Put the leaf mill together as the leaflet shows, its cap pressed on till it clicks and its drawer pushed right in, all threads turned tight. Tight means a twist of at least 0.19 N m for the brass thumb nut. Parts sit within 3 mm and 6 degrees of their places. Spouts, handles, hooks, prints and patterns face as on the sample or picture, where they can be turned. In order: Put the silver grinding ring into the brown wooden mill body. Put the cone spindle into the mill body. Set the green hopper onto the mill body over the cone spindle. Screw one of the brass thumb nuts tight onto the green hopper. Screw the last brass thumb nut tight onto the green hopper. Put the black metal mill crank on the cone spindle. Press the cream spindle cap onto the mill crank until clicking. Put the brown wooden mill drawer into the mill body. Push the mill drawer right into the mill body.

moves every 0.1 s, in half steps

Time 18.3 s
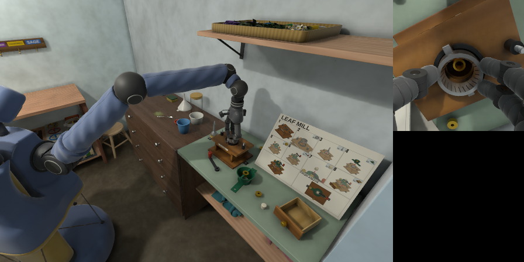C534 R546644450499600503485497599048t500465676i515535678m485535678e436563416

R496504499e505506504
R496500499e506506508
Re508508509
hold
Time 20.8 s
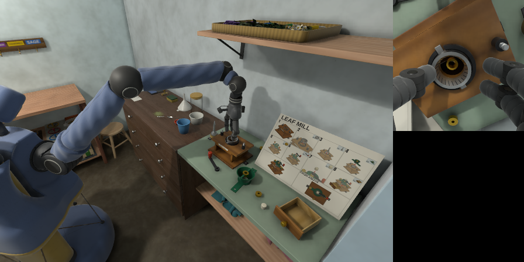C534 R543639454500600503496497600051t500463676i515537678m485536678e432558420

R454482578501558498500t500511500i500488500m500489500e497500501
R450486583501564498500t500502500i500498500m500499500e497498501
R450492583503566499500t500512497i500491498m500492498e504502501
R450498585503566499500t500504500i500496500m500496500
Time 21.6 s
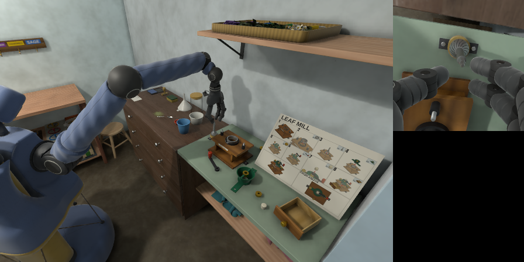C534 R526639487505600503573495568024t500477676i515523677m485524678e431557418

R486548518502516501500t500495502i500502501m500501501e509510497
R495550503t500492503e520522483
R499540496e522526484
R499522497
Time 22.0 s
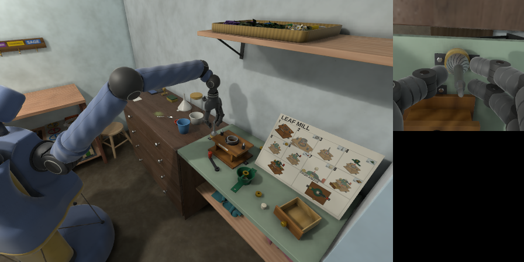C534 R524651491504600503580495560025t500475676i515523678m485523678e433559416

hold
hold
hold
R499498497
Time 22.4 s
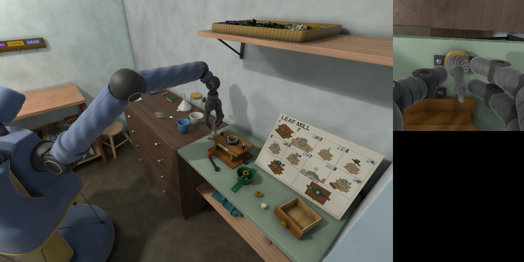C534 R524652491504600503580494560025t500475676i515523678m485523678e433560415

hold
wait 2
R499496497
hold
hold
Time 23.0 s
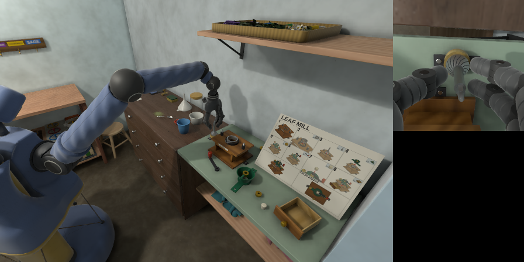C534 R524652491504600503580494560025t500475676i515523678m485523678e434560415

R498502499t500502500i500498500m500498500
R498506499i500499500
R497506497t500509497i500493498m500493498
R497504497t500502500i500499500m500498500
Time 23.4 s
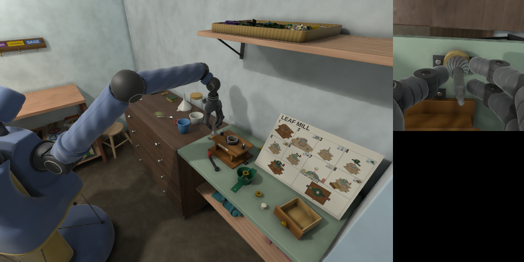C534 R524654491504600503580495560020t500479676i515521677m485520678e434561415

Rt500508497i500494498m500494498
R498498499t500499501i500501501m500500501
Rt500500501i500499501m500498501
Rt500500502i500499501m500498501
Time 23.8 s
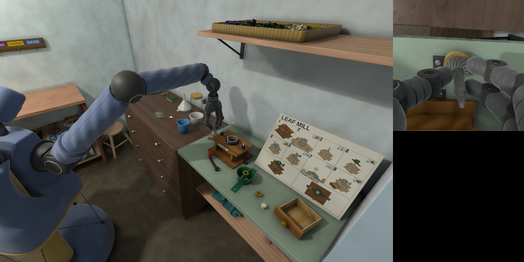C534 R524654491504600503580495560014t500482675i515519677m485518678e434561414

Rt500502501i500497500m500496500
Rt500503500i500496500m500495500
Rt500504500m500495500
Rt500504500i500496500m500501500
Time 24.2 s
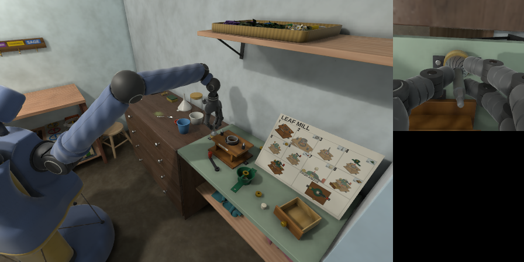C534 R524654491504600503580495560008t500484677i515515678m485514679e434561414

Rt500499500i500496500
Ri500496501
Ri500496501
Ri500495500m500499500
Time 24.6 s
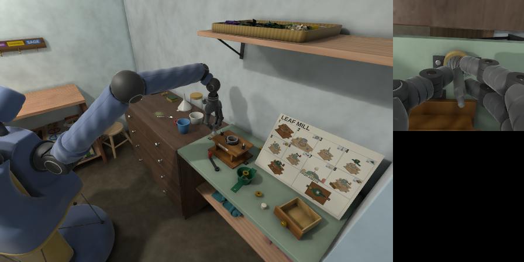C534 R524654491504600503580495560007t500483676i515510679m485516678e434561414

Rt500506498i500496498m500495498
Rt500518493i500488494m500486495
Rt500500501i500499500m500499500
Rt500508496i500493498m500490496
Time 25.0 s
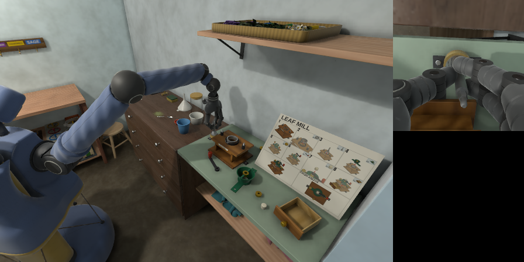C534 R524654491504600503580495560001t500486676i515504676m485515678e434561414

Rt500519490i500487494m500480491
Rt500527484i500481489m500475488
Rt500521489i500488494m500479491
Rt500516493i500493497m500482493
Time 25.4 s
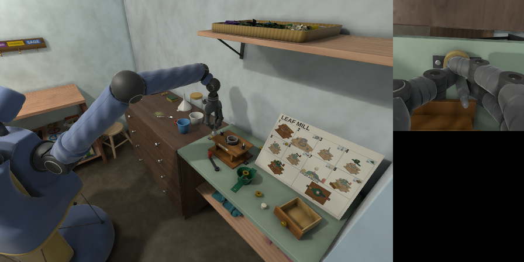C534 R524654491504600503580494560000t500489674i515498674m485514677e434561414

Rt500510496i500497499m500486495
Rt500509496i500498499m500487495
hold
hold
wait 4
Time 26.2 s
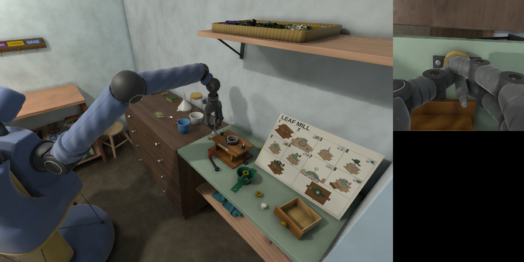C534 R524654491504600503580494560000t500488675i515499675m485514678e434561414

R496490499
R496484499
R498474499
R501466498
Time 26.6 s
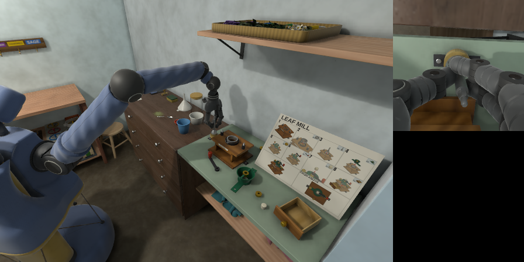C534 R524652491504600503580494560000t500488675i515499675m485514678e434560415

R507456492t500514494i500494497m500484494
R517448487t500517492i500492496m500482492
R533436477501500498500t500520491i500490495m500479491
R545428466t500522488i500488493m500477489
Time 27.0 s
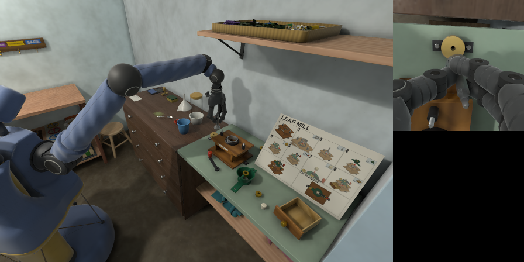C534 R530640487505600504580494560000t500489675i515498674m485514678e431557420

R546430454501500498500t500524487i500486492m500474488
R543436445t500525486i500485492m500473487
R534446429501500498500i500485492e492492525
R525456418m500472487e484486505
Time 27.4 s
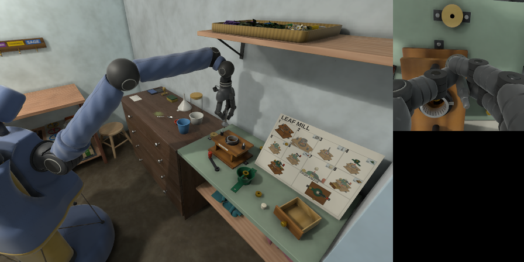C534 R538628474505600505580493560000t500489675i515497674m485514678e428554427

R516464404e485486487
R513472401e491496476
R519490409e506510475
R523508423499500497500e517518474
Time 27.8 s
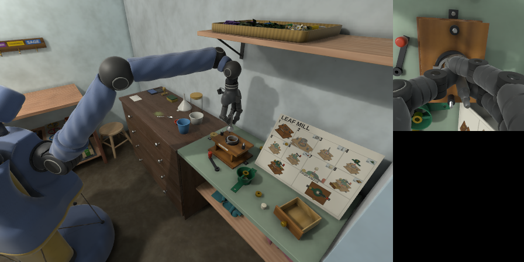C534 R543624455506600505579492560000t500489675i515497674m485514678e425551421

R515526454e521520475
R504534482e520522477
R499526497e519518487
R496516501500500500500e514516494
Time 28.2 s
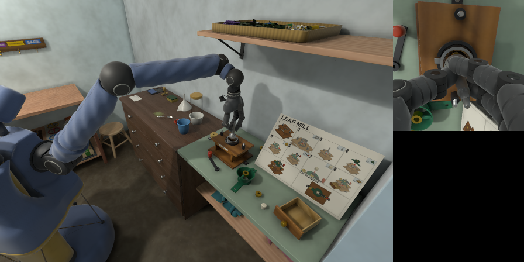C534 R544631451506600505579492560000t500489675i515497674m485514678e427553415

R496504501e513512500
Re511510506
hold
Ri500485491m500472485
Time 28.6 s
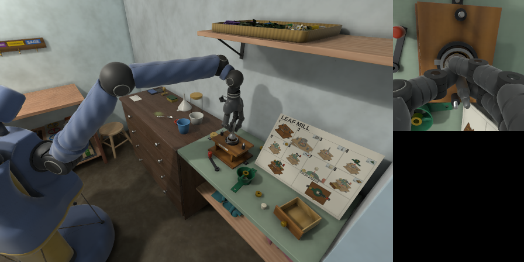C534 R544632451506600505579492560000t500489675i515497674m485514678e427554414

R498496499
R498498499501500498500
R496502499499500496500
R495508496500500494500
